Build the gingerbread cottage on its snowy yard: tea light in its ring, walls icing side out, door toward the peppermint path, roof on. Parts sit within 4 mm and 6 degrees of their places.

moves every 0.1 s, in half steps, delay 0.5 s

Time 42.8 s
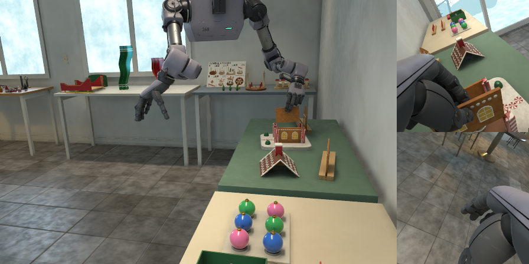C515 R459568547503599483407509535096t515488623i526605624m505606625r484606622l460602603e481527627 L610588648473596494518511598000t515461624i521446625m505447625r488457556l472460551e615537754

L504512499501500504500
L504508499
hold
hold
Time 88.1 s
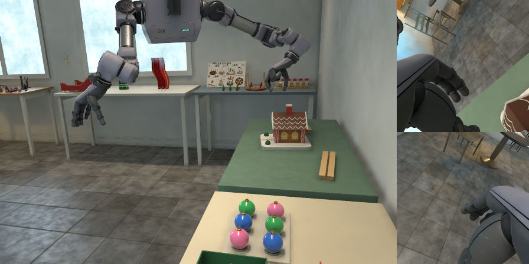C515 R405568536503599483406509534096t515488623i526605624m505606625r484606622l460602603e427527616 L589558634495594467599499483044t515483624i523424626m505424626r489460566l473462559e604502722

hold
hold
hold
hold
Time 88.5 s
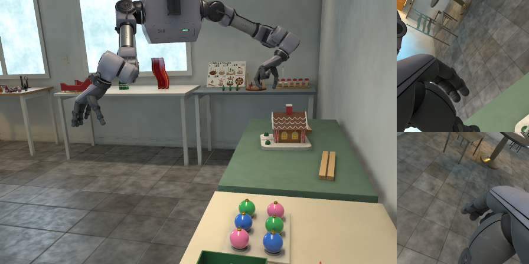C515 R405568536503599483406509534096t515488623i526605624m505606625r484606622l460602603e427527616 L582557634495594467599500483044t515483624i523424626m505424626r489460566l473462559e603503722

hold
hold
hold
hold
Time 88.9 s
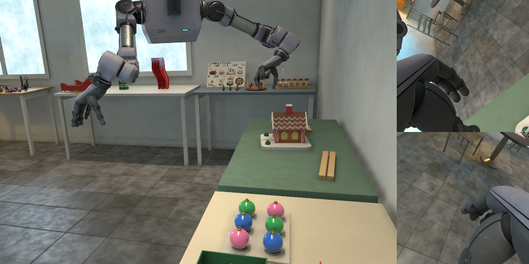C515 R405568536503599483406509534096t515488623i526605624m505606625r484606622l460602603e427527616 L582557634494594467599500483044t515483624i523424626m505424626r489460566l473462559e603503722

hold
hold
hold
hold
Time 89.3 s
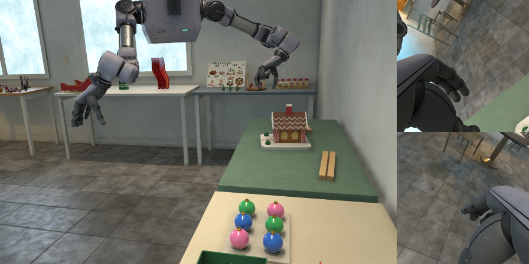C515 R405568536503599483406509534096t515488623i526605624m505606625r484606622l460602603e427527616 L582557634494594467599500483044t515483624i523424626m505424626r489460566l473462559e603503722

done
